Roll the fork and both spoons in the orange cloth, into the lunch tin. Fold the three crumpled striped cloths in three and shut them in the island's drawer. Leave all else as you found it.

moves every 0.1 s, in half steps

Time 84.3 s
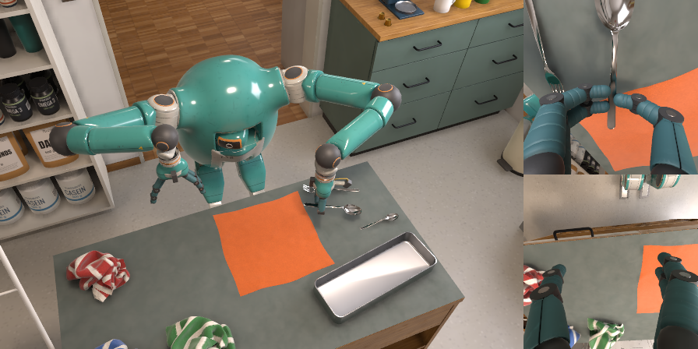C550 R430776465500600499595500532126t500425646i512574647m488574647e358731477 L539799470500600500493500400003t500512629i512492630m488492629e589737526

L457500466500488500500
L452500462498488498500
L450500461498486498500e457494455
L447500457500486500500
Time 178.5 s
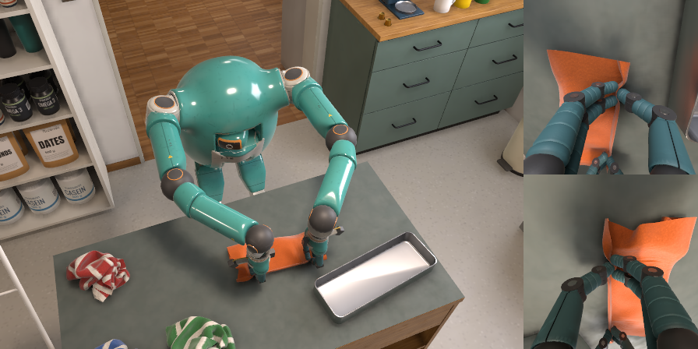C550 R491805414495599513467486593000t500497646i512508648m488508646e435752453 L531806429495599514533515407000t500517643i512502644m488503645e553749494

hold
Rt500517490i500485492m500489495 Lt500486495i500507496m500508495
Rt500501496i500497496m500499498 Lt500494499i500494500m500494500
Rt500487499i500508499m500508501 Lt500502501i500482502m500481501
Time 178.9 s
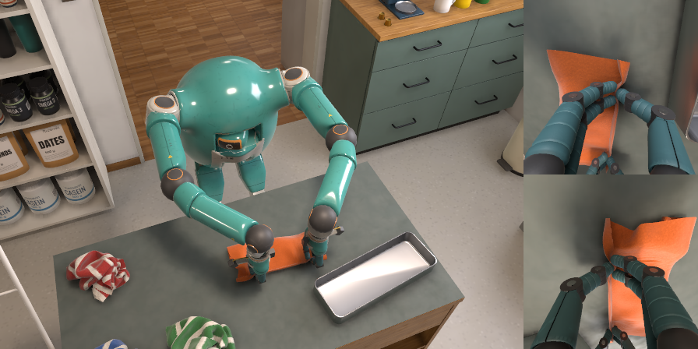C550 R491805414495599513467486593000t500495645i512508646m488509645e435752453 L531806429495599514533515407000t500515644i512499645m488500645e553749494

Rt500483500i500511500m500511501 Lt500504502i500480502m500479502
Rt500483501i500513501m500511502 Lt500506502i500483502m500482501
Rt500492501i500507501m500506501 Li500492501m500491501
Rm500502500 Lm500497500
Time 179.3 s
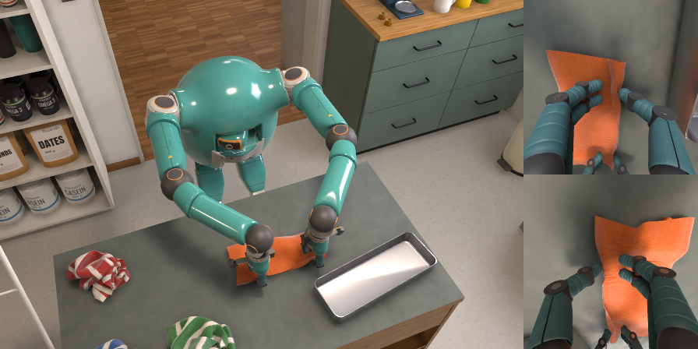C550 R491805414495599513467486593023t500479646i512519647m488519647e435752453 L531806430495599514533515407022t500520645i512481647m488481646e553749494

hold
hold
hold
hold
hold
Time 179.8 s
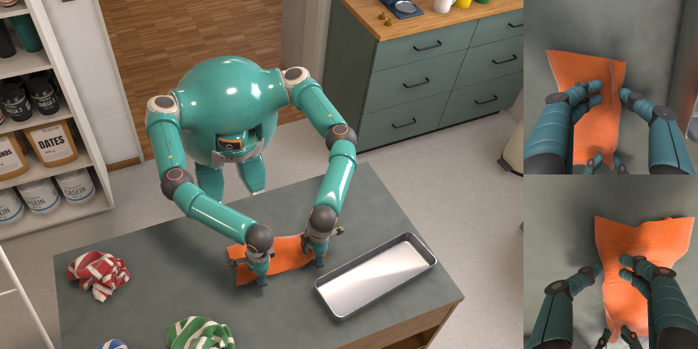C550 R491805414495599513467486593023t500479646i512520647m488519647e435752453 L531806430495599514533515407022t500520646i512481647m488481646e553749494

R504502489498500498500 L502500489496500499500
R508504478493500497500 L504500481493500497500
R510502478491500498500 L504502481491500498500
R509502484491498498500 L503502483491500498500
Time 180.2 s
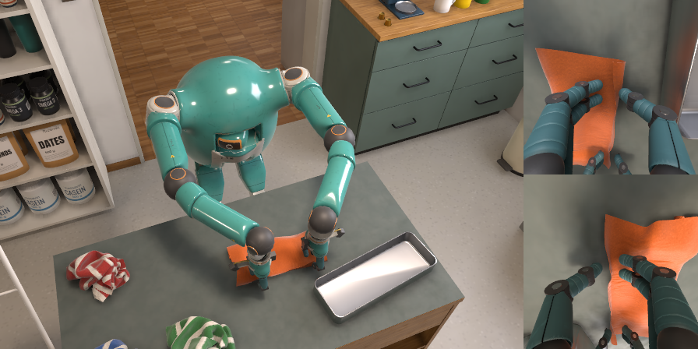C550 R492806411497599510467490594023t500479646i512520647m488519647e437753454 L532806426497599510533510406022t500520646i512481647m488481646e552749493

R506500491491498498500 L502500489491500498500
R504498497493500497500 L497496494491500498500
R502486502493502497500 L495486497493500497500
R505474507493500497500 L493474497493500497500
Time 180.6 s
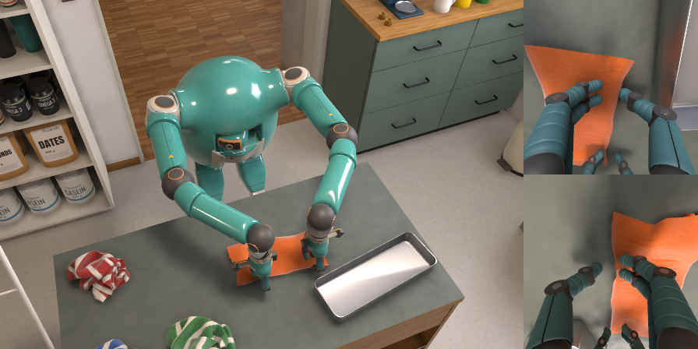C550 R493805410499600504467496594023t500479646i512520647m488519647e435752453 L532805425499600504533504406022t500520646i512481647m488481646e553747494

R506462511493500497500 L490460500493500497500
R507460515495500497500e484470499 L491456504496500499500
R504474511498500498500e492478500 L494472503
hold
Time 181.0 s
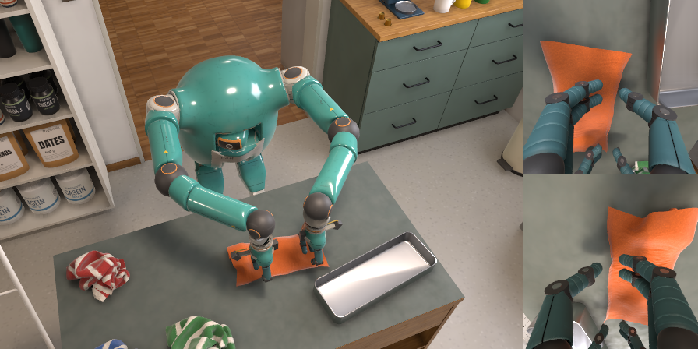C550 R495797412501600500466500594023t500479646i512520647m488519647e432747453 L530797425500600500533500406022t500520646i512481647m488481646e554743495

R500502500 L500502500500500500500
hold
hold
hold
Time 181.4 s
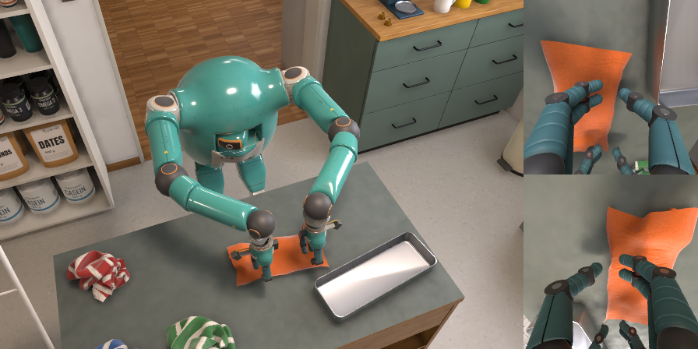C550 R495797412500600500466500594023t500479646i512520647m488519647e432747453 L530797425500600500533500406022t500520646i512481647m488481646e555743495

hold
hold
hold
hold
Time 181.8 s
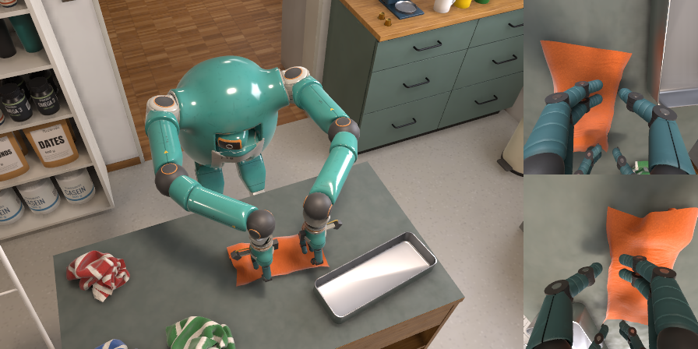C550 R495797412500600500466500594023t500479646i512520647m488519647e432747453 L530797425500600500533500406022t500520646i512481647m488481646e555743495

hold
hold
hold
hold
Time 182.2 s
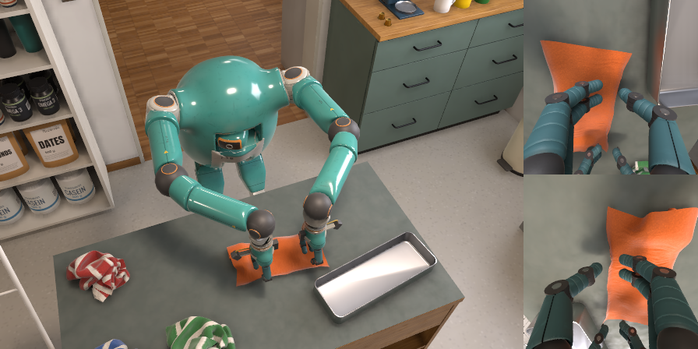C550 R495797412500600500466500594023t500479646i512520647m488519647e432747453 L530797425500600500533500406022t500520646i512481647m488481646e555743495

R500498510t500495500i500505500m500506500 L495498507t500506500i500494500m500494500
R498496521500502500500t500486500i500514500m500514500 L491496516500502500500t500514500i500486500m500486500
R494494524t500479500i500521500m500522500 L492496520t500522500i500478500m500478500
R494496524500502500500t500474500i500526500m500526500 L492496520500502500500t500526500i500474500m500474500
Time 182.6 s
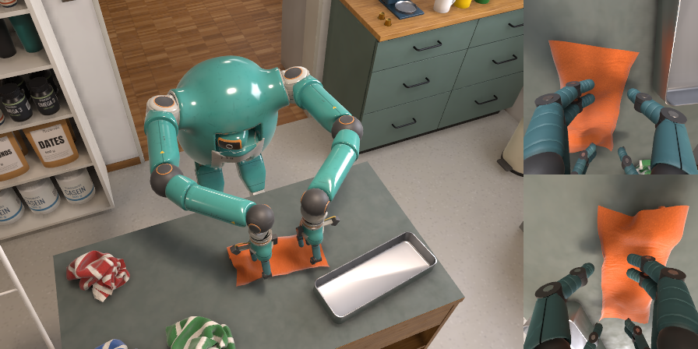C550 R494796416500600500467500595054t500464646i512535647m488535647e429747452 L528797428500600500532500405054t500537646i512465647m488465647e557742497

R496498523500504500500t500480500i500520500m500520500 L491498518500504500500i500480500m500480500
R496498523i500512499 L491498518
R496498523500502502500i500505499 L491500518500502500500
R494498524500502502500 L491500518t500502500
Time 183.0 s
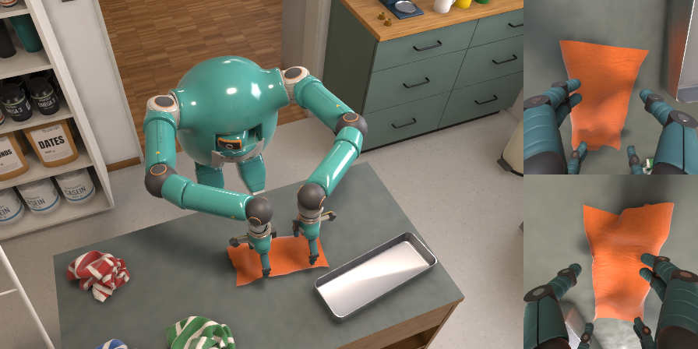C550 R493796421500600500469500595085t500448646i512550647m488550647e425746452 L526796432500600499530499405084t500551646i512450647m488450647e560741498

R496498523500502500500 L491500518500502500500
R496498523500502500500 L491500518
R496500521500504500500 L491500518502502500500
R496500521 L491500518502504502500
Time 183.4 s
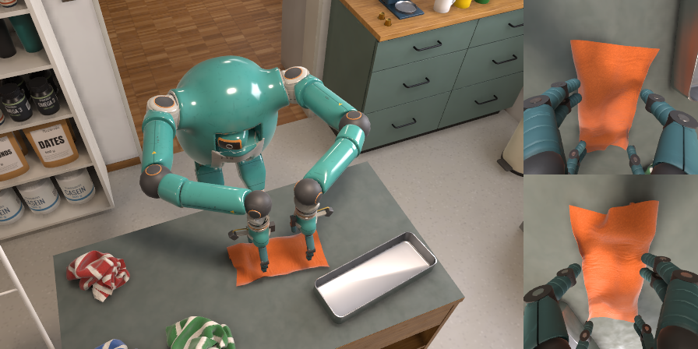C550 R492796426500600499472501596086t500448646i512551647m488550647e422746451 L524796436500600500529500404085t500552646i512450647m488449647e563741500

R498502521502502500500 L491502516
R498506521502502500500 L491506516500502500500
R496508521500502500500 L493508516500504500500
R496510521500504500500 L493510516
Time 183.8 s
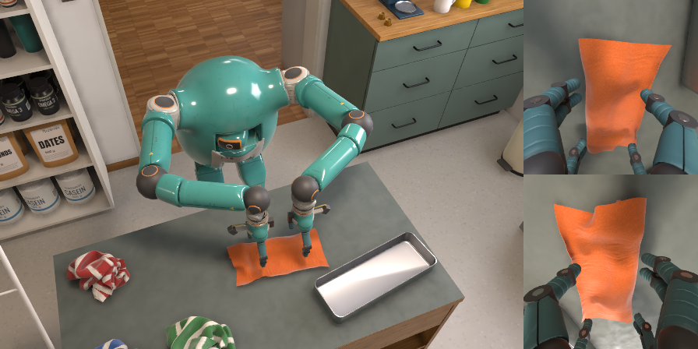C550 R491797431500600500473500596086t500448646i512551647m488550647e420747451 L523797439500600500526500404085t500552646i512450647m488449647e565741501

R498512523 L491512518500502500500
R498512521500502500500 L491512516500502500500
R498506513 L496506509500502500500
Re498494500 L498502502
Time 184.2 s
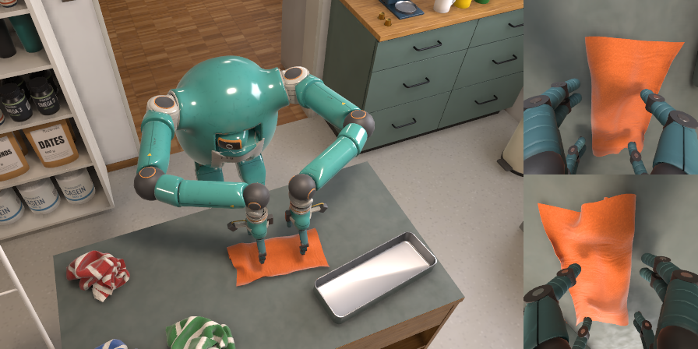C550 R491799435500600499475501597086t500448646i512551647m488550647e418748451 L521799442500600500525500403085t500552646i512450647m488449647e566741502

hold
hold
R500500500 L500500500
R500504500 L500504500
R500510500 L500510500
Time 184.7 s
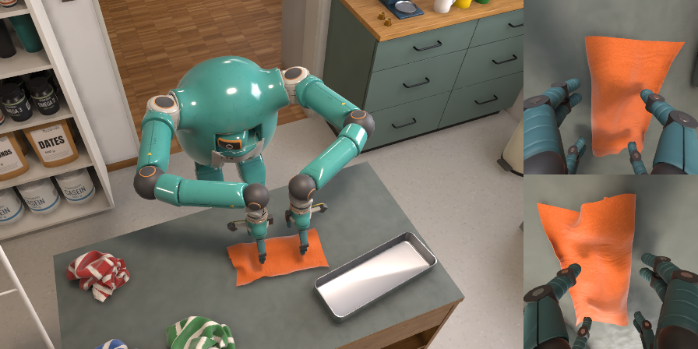C550 R491800435500600500475500597086t500448646i512551647m488550647e418747451 L521800442500600500525500403085t500552646i512450647m488449647e566742502

R500512500 L500512500
R500512500 L500512500
R500510500 L502512500
R500510500 L502512498
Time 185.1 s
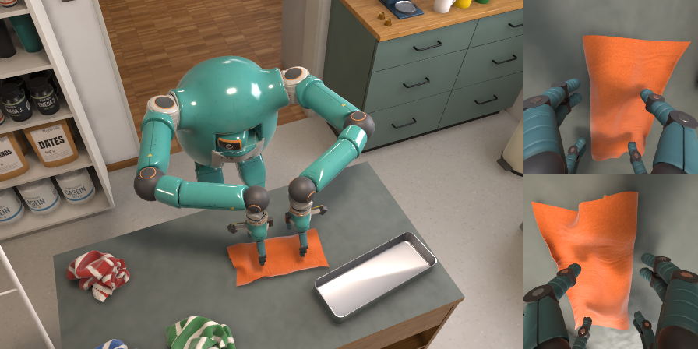C550 R491802435500600500475500597086t500448646i512551647m488550647e418749451 L521802442500600500525500403085t500552646i512450647m488449647e567743502

R500512500 L500512498
R500512500 L500512498
R500512502 L500510500
R500510502 L500510500
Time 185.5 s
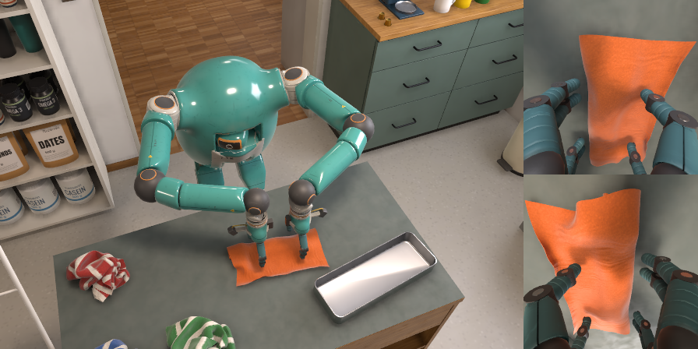C550 R491805435500600500475500597086t500448646i512551647m488550647e418750450 L521805441500600500525500403085t500552646i512450647m488449647e566744501

R500510500 L500512500
R500512500 L500512500
R500512500 L502512498
R500508500 L502508498
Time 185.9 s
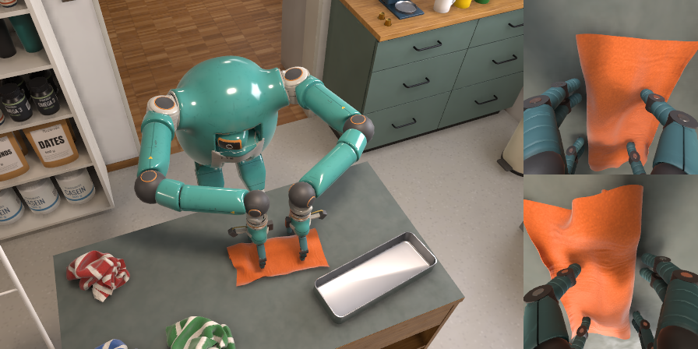C550 R491807435500600500475500597086t500448646i512551647m488550647e418751450 L521807441500600500525500403085t500552646i512450647m488449647e567746501

L500504500
hold
hold
hold
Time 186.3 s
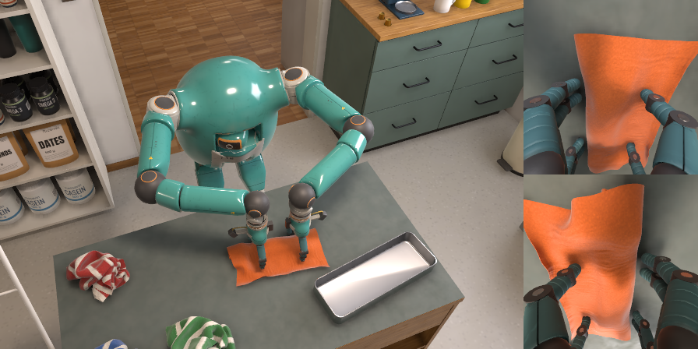C550 R491807435500600500475500597086t500448646i512551647m488550647e418752450 L521808441500600500525500403085t500552646i512450647m488449647e567746501

hold
hold
Rt500502500i500499500 Lt500498500m500501500
Rt500506500i500495500m500496500 Lt500494500i500504500m500505500
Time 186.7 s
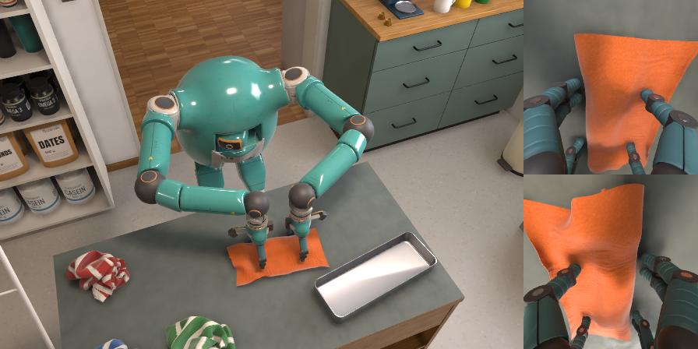C550 R491807435500600500475500597085t500448646i512551647m488550647e418752450 L521808441500600500525500403085t500552646i512450647m488450647e567746501

hold
Ri500495500m500495500 Li500504500m500505500
Ri500495500m500495500 Li500504500m500505500
Ri500495500m500495500 Li500504500m500505500
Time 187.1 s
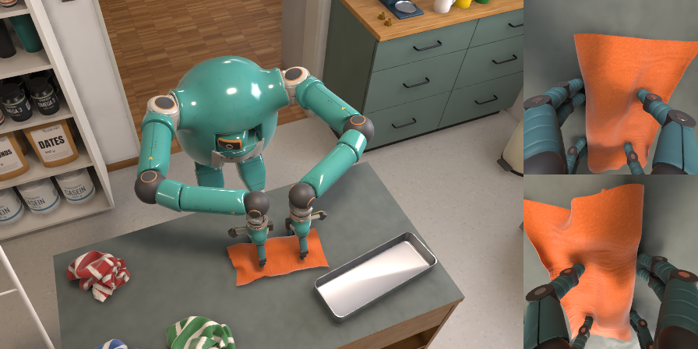C550 R491807435500600500475500597075t500453646i512545647m488546647e418752450 L521808441500600500525500403075t500547646i512454647m488455647e567746501

Rt500501500i500495500m500495500 Lt500499500i500504500m500505500
Rt500502500i500495500m500495500 Lt500497500i500505500m500505500
Rt500503500i500495500m500495500 Li500505500m500505500
Rt500503500i500495500m500495500 Lt500496500i500505500m500505500
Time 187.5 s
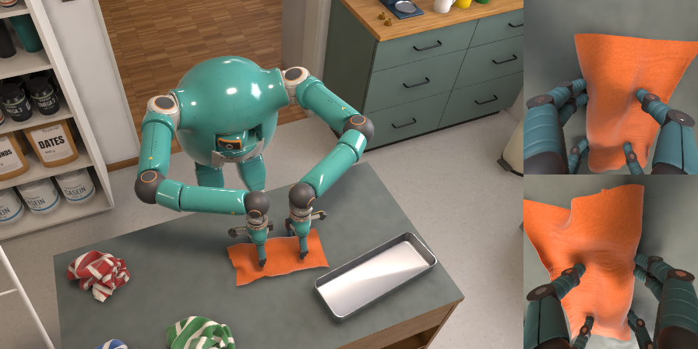C550 R491807435500600500475500597068t500455646i512540647m488540647e418752450 L521808441500600500525500403068t500544646i512459647m488460647e567746501

Rt500504500i500495500m500495500 Lt500496500i500505500m500505500
Rt500504500i500495500m500495500 Lt500495500i500505500m500505500
Rt500504500i500495500m500495500 Lt500495500i500505500m500505500
Rt500505500i500495500m500495500 Lt500495500i500505500m500505500
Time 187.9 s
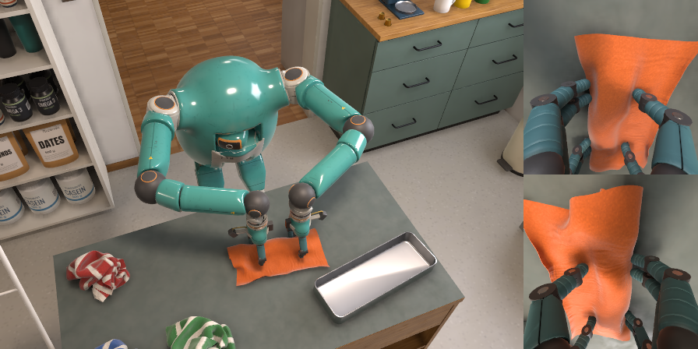C550 R491807435500600500475500597059t500459646i512535647m488536647e418752450 L521808441500600500525500403058t500539646i512464647m488465647e567746501

Rt500505500i500495500m500495500 Lt500495500i500505500m500505500
Rt500505500i500495500m500494500 Lt500495500i500505500m500505500
Rt500505500i500495500m500494500 Lt500495500i500506500m500505500
Rt500505500i500494500m500494500 Lt500494500i500506500m500506500
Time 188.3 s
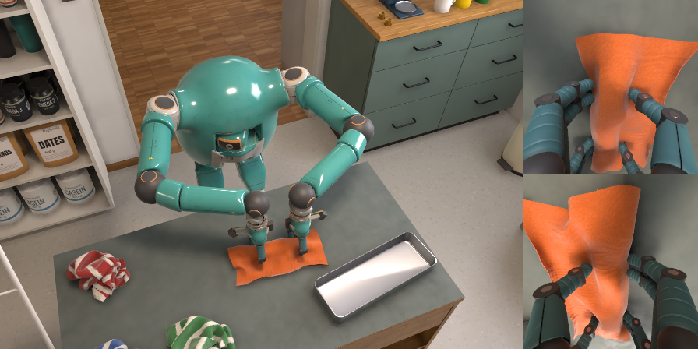C550 R491807435500600500475500597048t500465646i512530647m488530647e418752450 L521808441500600500525500403048t500534646i512469647m488469647e567746501

Rt500506500i500494500m500494500 Lt500494500i500506500m500506500
Rt500506500i500494500m500494500 Lt500494500i500506500m500506500
Rt500506500i500494500m500494500 Lt500494499i500506499m500506499
Rt500506499i500494499m500494499 Lt500498499i500502499m500502499
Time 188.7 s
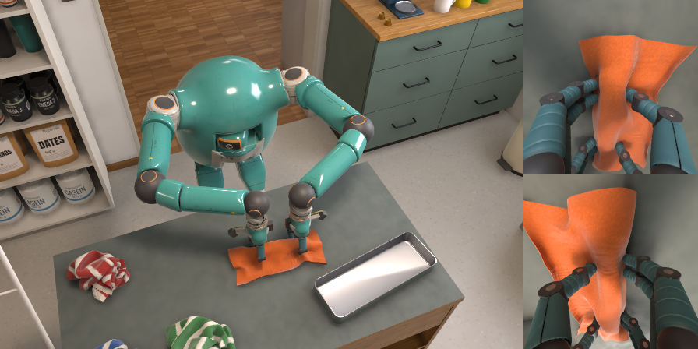C550 R491807435500600500475500597035t500472646i512524647m488525647e418752450 L521808441500600500525500403036t500528646i512474647m488474647e567746501

Rt500506499i500494499m500494499 Lt500493498i500505498m500506498
Rt500506500i500494500m500494500 Lt500493499i500505499
Lt500493499i500506499m500506499
Rt500506500i500494500m500494500 Lt500494498i500506499m500505499
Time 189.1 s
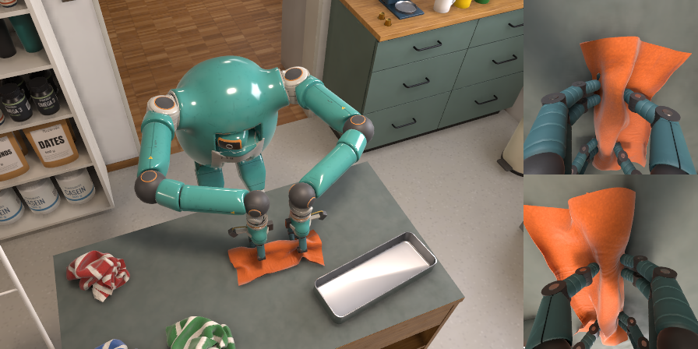C550 R491807435500600500474500597028t500476646i512520647m488521648e418751450 L521808441500600500525500403026t500522645i512479646m488479645e567746501

Rt500507499i500493499m500498499 Lt500494498i500506499m500506499
Rt500507499i500492499 Lt500493498i500506499m500506499
Rt500506499i500495499 Lt500494499i500506499m500506499
Rt500506500i500498499 Lt500494499i500505499m500506499
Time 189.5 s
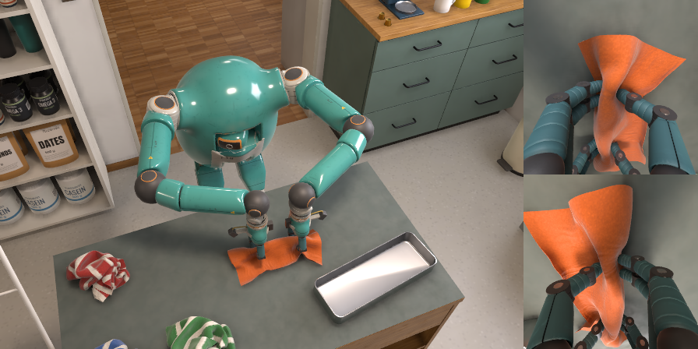C550 R491807435500600500475500597019t500482646i512517647m488519647e418751450 L521808441500600500525500403014t500515643i512485645m488483645e567746501

Rt500503499i500495498m500497499 Lt500493499i500505499m500507499
Rt500508497i500490497m500493498 Lt500492498i500506499m500508498
Rt500514494i500486496m500488497 Lt500491497i500506498m500509497
Rt500516493i500485495m500488496 Lt500490496i500507498m500510497
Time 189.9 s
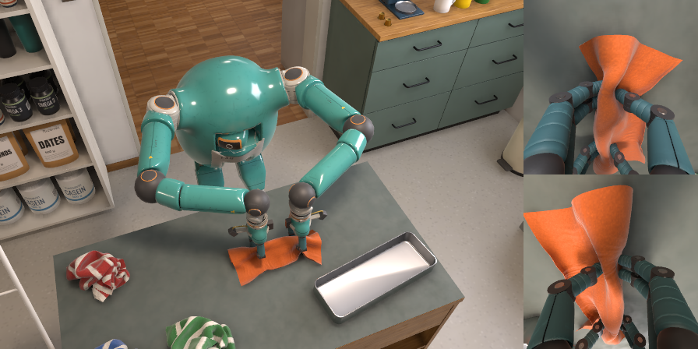C550 R491806435500600500475500597017t500483646i512517646m488517646e418751450 L521807441500600499525499403010t500514643i512487645m488486645e567746501

R498512498
Li500507498
hold
Lt500490496
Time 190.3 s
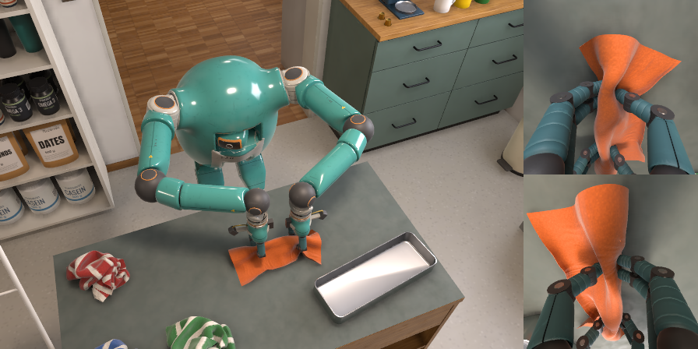C550 R491805435500600500475500597016t500483646i512516646m488516646e418750450 L522807441500600499525499403009t500514643i512488645m488487645e567746501

Li500507497
Ri500487498 Lt500489496
hold
Rt500516494m500492497
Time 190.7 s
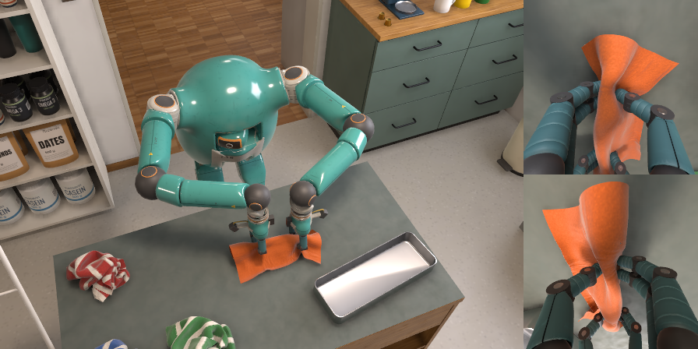C550 R492801436501600499475501597016t500482645i512516643m488515645e419749451 L522806442500600499525499403009t500514643i512488645m488488644e567745501

hold
hold
R499522496500500498500 Li500506498m500508498
Ri500492498 Li500507498
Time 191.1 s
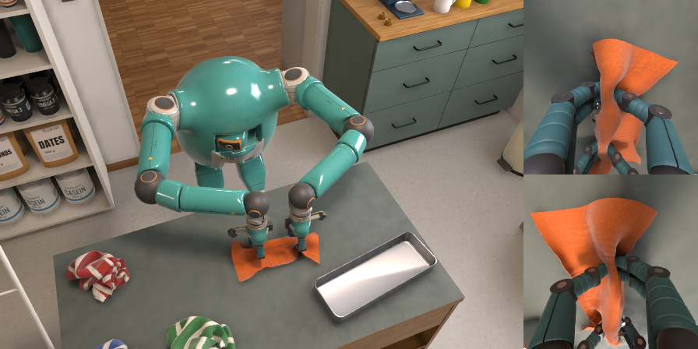C550 R491807434500600500475500597004t500490643i512509644m488514644e418751450 L521808441500600500525500403001t500509642i512492644m488489644e567746501

Rt500508497 Lt500495498i500504499
R500504500t500504499i500497500m500496500 Lt500499500i500501500m500502500
Rt500500501i500500501m500499501 Lt500501501i500499501m500500501
hold
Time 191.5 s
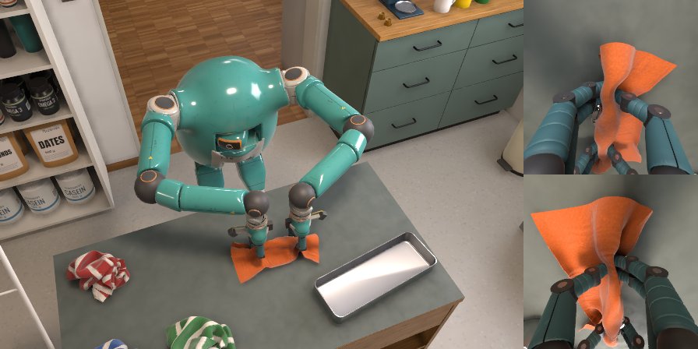C550 R491807435500600500475500597005t500489644i512509645m488513645e418751450 L521808441500600500525500403001t500509642i512492644m488491645e567746501

Lt500500501m500501500
Ri500499500m500498500 Lt500499500i500501500m500502500
Lt500498500
Ri500499500
Rt500503499 Li500502500
Ri500499500 Lt500497499m500503499
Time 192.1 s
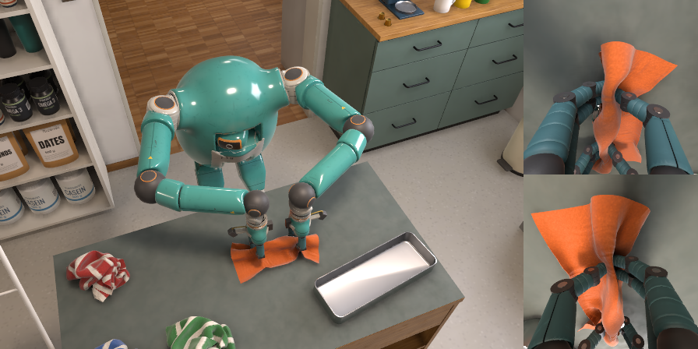C550 R491807435500600500475500597005t500488644i512508645m488513645e417751450 L521808441500600500525500403002t500510644i512491645m488490646e567746501

hold
hold
Li500502499
Lm500503499
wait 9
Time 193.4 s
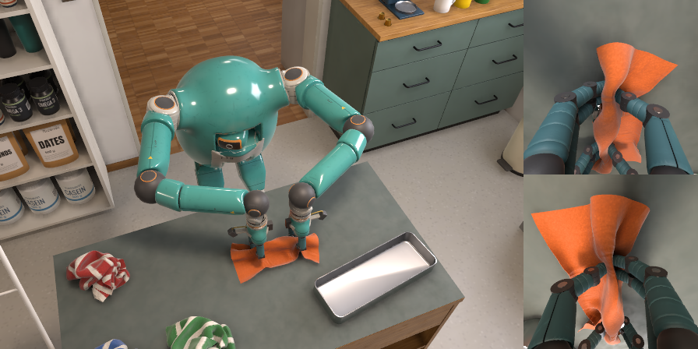C550 R491807435500600500475500597005t500488644i512508645m488513645e418751450 L521808441500600500525500403001t500509643i512492645m488491645e567746501

hold
hold
hold
hold
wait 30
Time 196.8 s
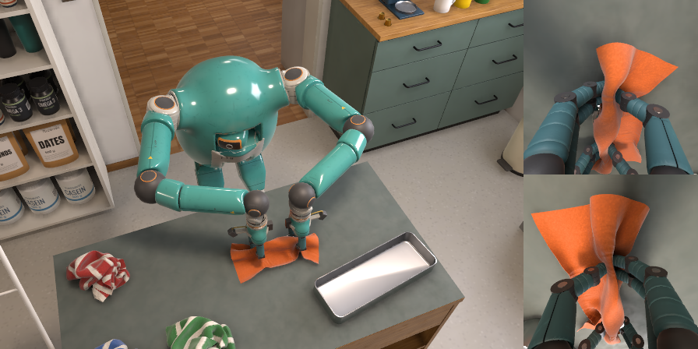C550 R491807435500600500475500597005t500488644i512508645m488513645e417751450 L521808441500600500525500403001t500509643i512492645m488491645e567746501

hold
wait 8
R500500500
hold
hold
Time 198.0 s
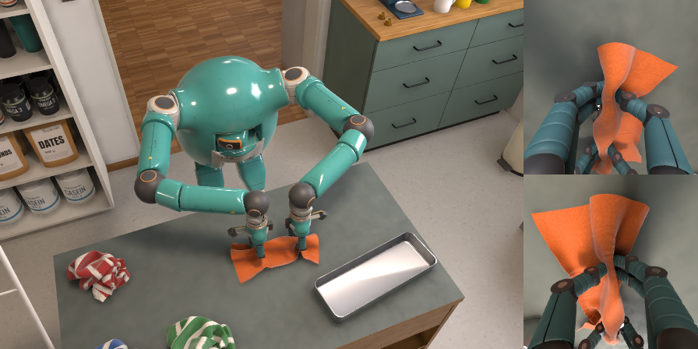C550 R491807435500600500475500597005t500488644i512509646m488513645e418751450 L521808441500600500525500403001t500509643i512492645m488491645e567746501

hold
hold
hold
hold
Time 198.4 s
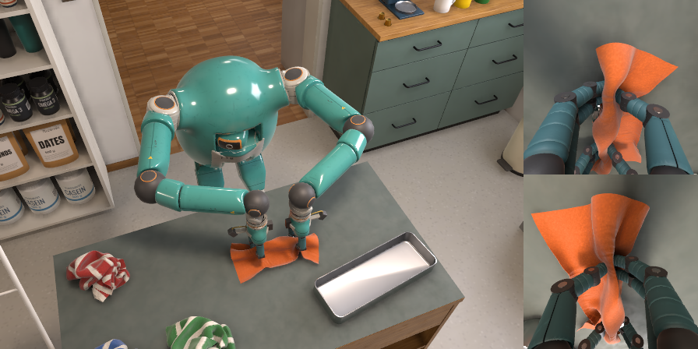C550 R491807435500600500475500597005t500488644i512509646m488513645e418751450 L521808441500600500525500403001t500509643i512492645m488491645e567746501

Ri500498499
Rm500498500
R500504500t500496501i500505501m500504501 Lt500504501i500495501m500496501
R500506500t500483502i500519502m500515502 Lt500518502i500481502m500482502
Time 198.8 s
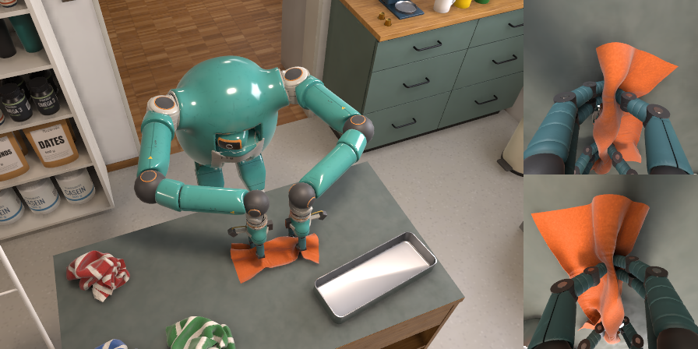C550 R491807435500600500475500597009t500486645i512510646m488514645e418751450 L521808441500600500525500403005t500511644i512490646m488489646e567746501

R500508500t500474501i500523501m500524501 Lt500529502i500471501m500473501
R500508500t500476500i500525501m500525501 Lt500526501i500474500m500475500
Ri500527500m500523500
Ri500525500m500510500 Li500493500
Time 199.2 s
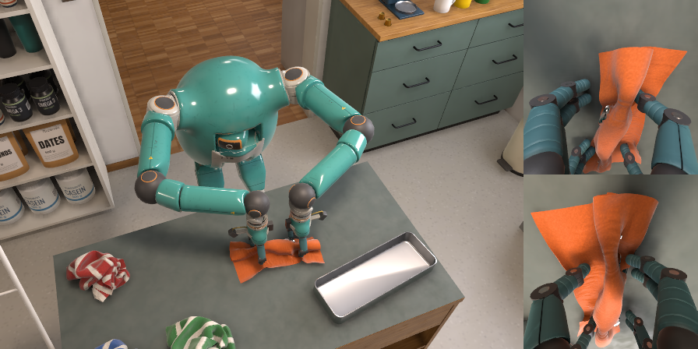C550 R491807435500600500475500597058t500461645i512532646m488540646e418751450 L521808441500600500525500403059t500539646i512462646m488463646e567746501

Ri500523500m500502500 Lm500497500
Ri500511499m500498500
Ri500497500
Ri500491501
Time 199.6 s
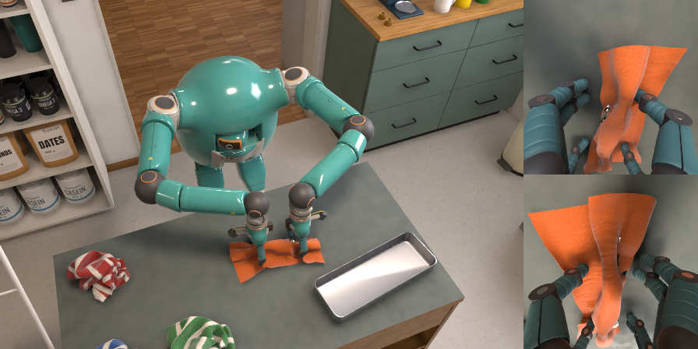C550 R491808435500600500475500597066t500460645i512546646m488540646e418752450 L521808441500600500525500403062t500540645i512461647m488461647e567746501

Ri500491501
hold
R500502498
hold
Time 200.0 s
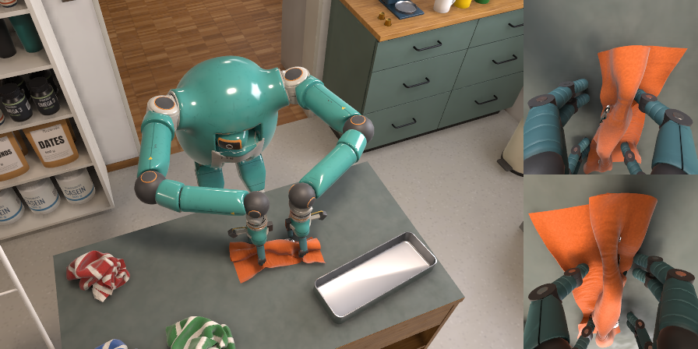C550 R491808435500600500475500597063t500460645i512540646m488540646e418752450 L521808441500600500525500403062t500540645i512461647m488461647e567746501

R500502500
hold
hold
R500502500
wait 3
R500504500
hold
hold
R500482500 L500482498
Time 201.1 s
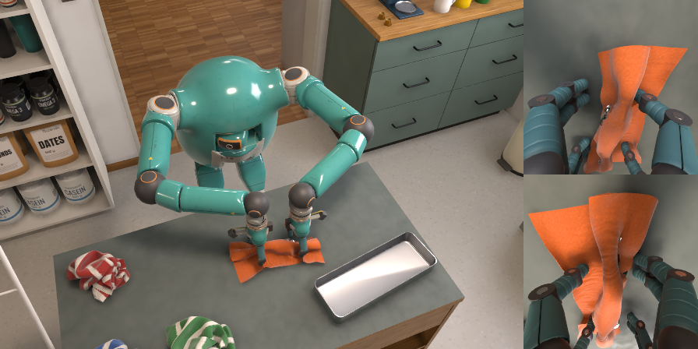C550 R491808435500600500475500597063t500460645i512539646m488540646e417752450 L521808441500600500525500403062t500540645i512461647m488461647e567746501

R500462500 L500462498
R500452500 L500452500
R498456502498498498500 L499458506496498499500
R485458515485496497500 L498460523485496495500
